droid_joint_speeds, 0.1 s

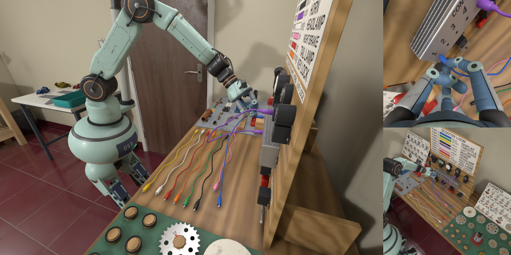R joints -20 28 98 -79 28 -97, 641 122 1013, 69 -21 -69, -72 -14 -68, 14, tips 0 28 100, 9 2 143, -8 2 142. Torso joints 268. Base. Camera 658 -554 1305, -35 80 -48, 92 38 -4

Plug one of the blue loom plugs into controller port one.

[0.02, 0.05, -0.14, 0.15, 0.00, -0.19, 0.89, 0.000, 0.000, 0.000, 0.000, 0.000, 0.000, 0.000, 0.000, 0.000, 0.000, 0.000, 0.000, 0.00]
